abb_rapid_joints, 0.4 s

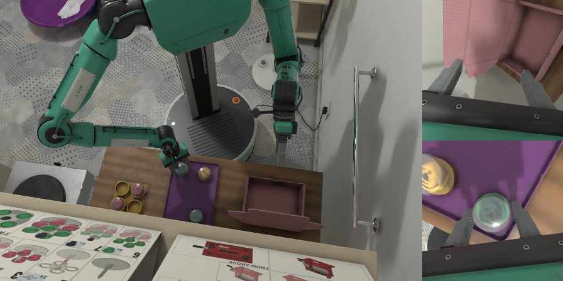R joints 47 55 -103 117 21 -59 -100, 395 -242 35, 30 4 -95, 13 -99 0, 57. L joints 16 10 -24 125 14 -86 97, 573 86 315, 67 -32 -67, -60 29 -74, 86. Torso joints 805. Base. Camera 870 -200 1380, -37 8 -92, 36 93 -6
T_ROB_R: MoveAbsJ [46.9,54.6,-102.7,117.3,21.4,-58.9,-99.9], vmax, fine, tool0;
T_ROB_R: g_MoveTo 56.7;
T_ROB_L: MoveAbsJ [16.5,9.9,-23.6,124.7,13.5,-86.4,97.4], vmax, fine, tool0;
T_ROB_L: g_MoveTo 86.0;
Set_torso [804.5];
Set_base [0.0,0.0,0.0];

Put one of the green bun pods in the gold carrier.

T_ROB_R: MoveAbsJ [47.5,55.1,-102.6,118.2,22.0,-59.4,-100.1], vmax, fine, tool0;
T_ROB_R: g_MoveTo 46.9;
